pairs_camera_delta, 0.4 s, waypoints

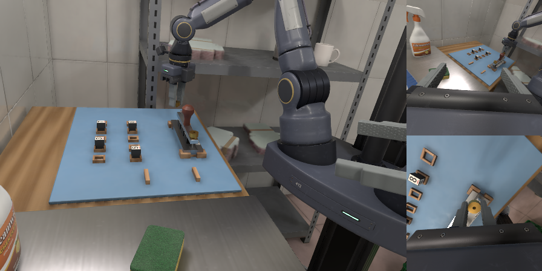R -87 -109 958, -12 90 42, 59 -28 76, 24. L 202 14 391, -81 -17 57, 58 -42 70, 110. Base. Camera 416, 12 -90 -42

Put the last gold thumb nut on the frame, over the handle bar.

R: position x=+17 y=+6 z=+0 rotation rx=+1.4 ry=-12.0 rz=-6.0 grip=-5 | L: position x=+0 y=+0 z=+0 | base forward=+0 left=+0 turn_left=+0.0
